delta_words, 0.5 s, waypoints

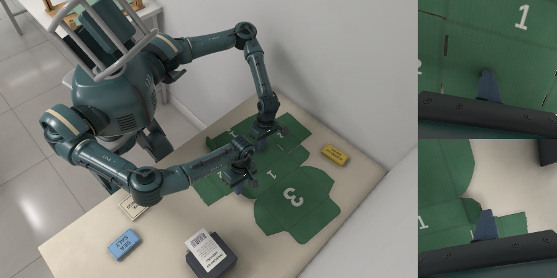R 128 973 460, 4 98 -20, -81 -9 -58, 0. L 236 1029 676, 1 97 -23, -80 -13 -58, 0. Base. Camera 1046, 2 82 57, 100 -3 0

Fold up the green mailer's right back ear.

R right 56 up 5 away 42 tipaway 1 ccw 1 tipright 2 open 1 L left 2 down 9 tipleft 1 open 1 B500500500
